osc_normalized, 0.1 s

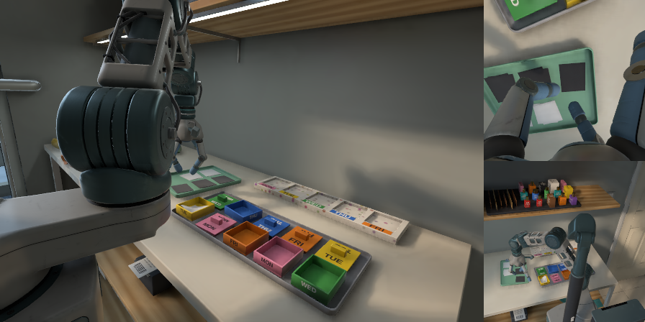R 522 287 844, -1 0 -100, -46 89 0, 27, tips 0 -23 157, 124 0 138, 0 23 157, -124 0 138. Base. Camera 94 -367 1102, 69 66 -28, 70 -71 5

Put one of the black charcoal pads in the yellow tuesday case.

[-0.034, -0.017, -0.051, 0.000, 0.000, 0.000, 0.48, 0.000, -0.044, 0.000, 0.000, 0.000, 0.000, 0.000, 0.044, 0.000, 0.000, 0.000, 0.000, 0.000, 0.000, 0.000]
